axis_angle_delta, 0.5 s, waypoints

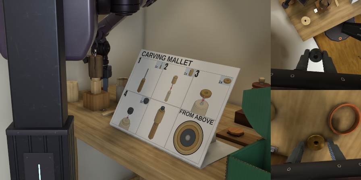R 514 -125 21, 0 0 -100, 88 -48 0, 56. L 378 59 422, 0 0 -100, -99 -12 0, 30. Base. Camera -1010 -226 470, 96 -3 -27, -3 -100 1

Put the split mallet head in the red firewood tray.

right position: -1.0 -1.0 13.0; rotation: 0.02 -0.02 1.00 10.1; gripper: 6.2
left position: 0.0 0.0 0.0; gripper: 2.0
base: 0.0 0.0 0.0
